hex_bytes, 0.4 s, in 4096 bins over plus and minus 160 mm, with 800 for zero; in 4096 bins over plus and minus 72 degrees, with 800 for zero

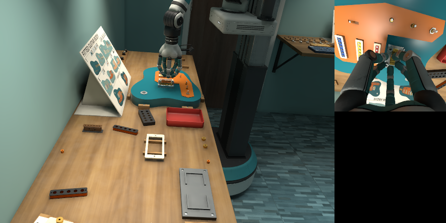R 45 500 1263, 0 100 -1, -66 -1 -75, 23, tips 0 -20 147, 19 -6 146, 12 16 146, -11 16 146, -19 -6 147. Base. Camera 600, 4 49 87, 100 -7 0

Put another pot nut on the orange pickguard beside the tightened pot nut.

26575D7FD8087FB63ED9C800800800800800800800800800800800800800800800800800800
